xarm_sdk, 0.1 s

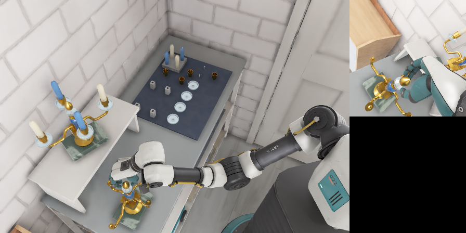R 634 -266 250, 0 -1 -100, 96 -26 0, 32, tips 15 23 124, 24 70 125, 6 71 125, -10 41 62, -21 39 58. Base. Camera 565 196 1272, -14 -56 -82, -97 25 -1
arm.set_servo_cartesian([633.8, -265.6, 250.4, 180.0, 0.3, 74.7])
arm.set_gripper_position(286)
arm.move_thumb(14.9, 23.2, 123.8)
arm.move_index(24.2, 70.3, 125.2)
arm.move_middle(6.0, 70.6, 125.1)
arm.move_ring(-9.7, 40.7, 61.9)
arm.move_little(-21.2, 39.3, 58.4)
base.move(0.0, 0.0, 0.0)

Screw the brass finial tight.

arm.set_servo_cartesian([634.6, -264.6, 249.6, 180.1, -0.1, 77.2])
arm.set_gripper_position(284)
arm.move_thumb(15.0, 23.5, 123.9)
arm.move_index(24.2, 70.8, 125.2)
arm.move_middle(6.0, 70.9, 124.5)
arm.move_ring(-9.7, 40.7, 63.8)
arm.move_little(-21.3, 39.5, 59.4)
base.move(-0.1, -0.1, 0.0)
